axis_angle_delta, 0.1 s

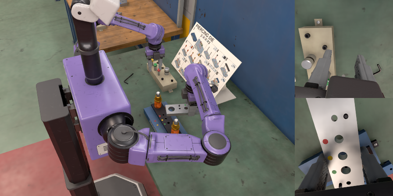R 444 -38 167, -1 0 -100, -29 -96 0, 56. L 414 300 158, -2 -10 -100, -99 17 0, 44. Base. Camera -37 -735 1077, 26 65 -71, 93 -37 -1

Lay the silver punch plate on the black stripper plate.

right position: -1.2 0.9 2.2; rotation: -0.01 -0.03 1.00 16.0; gripper: 4.6
left position: 2.4 8.5 -1.6; rotation: 0.15 0.01 0.99 22.7
base: 0.0 0.0 0.0
